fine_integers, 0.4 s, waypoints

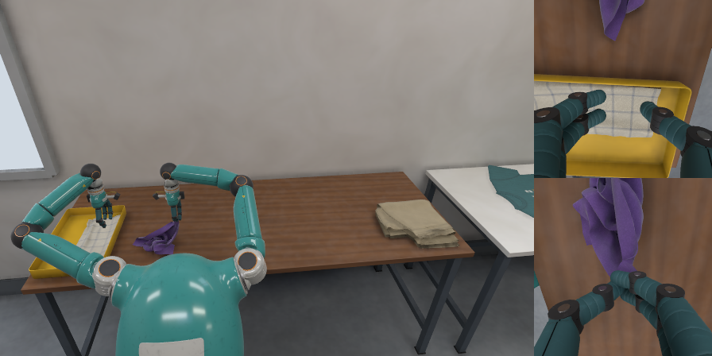R 476 71 944, 0 1 -100, 100 1 0, 0, tips 0 -7 144, 12 -5 143, -12 4 148. L 455 361 968, 1 0 -100, -100 -2 -1, 36, tips 0 27 145, 12 -26 147, -12 -26 146. Base. Camera -756 -212 1877, 85 -8 -52, -9 -100 0
47601,7100,94444,-22108,-22294,-112,0,0,-671,14439,1151,-454,14270,-1152,358,14762,45503,36058,96765,-22343,21977,-78,3629,0,2733,14539,1151,-2611,14652,-1152,-2601,14619,0,0,0

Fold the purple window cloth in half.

47368,6415,94944,-22105,-22300,-75,0,0,1638,13028,1151,-1488,13619,-1151,-1932,13470,45563,35979,96465,-22351,21978,-79,3647,0,2733,14547,1152,-2622,14646,-1152,-2589,14625,4,-4,2
